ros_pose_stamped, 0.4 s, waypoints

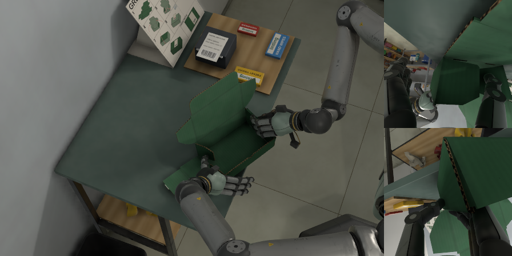R 515 -153 867, 80 -6 -60, 24 95 21, 5, tips 0 -14 143, 23 9 147, 0 8 146, -23 7 146. L 549 40 837, -20 -74 -65, 97 -25 -2, 126, tips 0 83 140, 23 -82 142, 0 -82 142, -23 -83 142. Base. Camera 284 731 2371, 24 -45 -86, -92 -40 -5
right_pose: {position: {x: 0.5152, y: -0.1529, z: 0.8674}, orientation: {x: 0.156, y: 0.881, z: 0.042, w: 0.445}}
right_gripper: {position: 0.0046}
right_thumb: {thumb_x: 0.0000, thumb_y: -0.0139, thumb_z: 0.1430}
right_index: {index_x: 0.0230, index_y: 0.0090, index_z: 0.1466}
right_middle: {middle_x: 0.0000, middle_y: 0.0084, middle_z: 0.1464}
right_ring: {ring_x: -0.0230, ring_y: 0.0069, ring_z: 0.1457}
left_pose: {position: {x: 0.5492, y: 0.0401, z: 0.8366}, orientation: {x: 0.714, y: 0.559, z: -0.339, w: 0.250}}
left_gripper: {position: 0.1261}
left_thumb: {thumb_x: 0.0000, thumb_y: 0.0831, thumb_z: 0.1405}
left_index: {index_x: 0.0230, index_y: -0.0822, index_z: 0.1419}
left_middle: {middle_x: 0.0000, middle_y: -0.0820, middle_z: 0.1420}
left_ring: {ring_x: -0.0230, ring_y: -0.0826, ring_z: 0.1419}
base: {forward: 0.0000, left: 0.0000, turn_left: 0.000}

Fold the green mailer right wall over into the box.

right_pose: {position: {x: 0.5143, y: -0.1526, z: 0.8649}, orientation: {x: 0.154, y: 0.878, z: 0.039, w: 0.451}}
right_gripper: {position: 0.0000}
right_thumb: {thumb_x: 0.0000, thumb_y: 0.0091, thumb_z: 0.1310}
right_index: {index_x: 0.0230, index_y: -0.0010, index_z: 0.1426}
right_middle: {middle_x: 0.0000, middle_y: -0.0066, middle_z: 0.1394}
right_ring: {ring_x: -0.0230, ring_y: -0.0101, ring_z: 0.1367}
left_pose: {position: {x: 0.5492, y: 0.0399, z: 0.8366}, orientation: {x: 0.714, y: 0.559, z: -0.339, w: 0.250}}
left_thumb: {thumb_x: 0.0000, thumb_y: 0.0841, thumb_z: 0.1405}
left_index: {index_x: 0.0230, index_y: -0.0821, index_z: 0.1420}
left_middle: {middle_x: 0.0000, middle_y: -0.0819, middle_z: 0.1421}
left_ring: {ring_x: -0.0230, ring_y: -0.0823, ring_z: 0.1422}
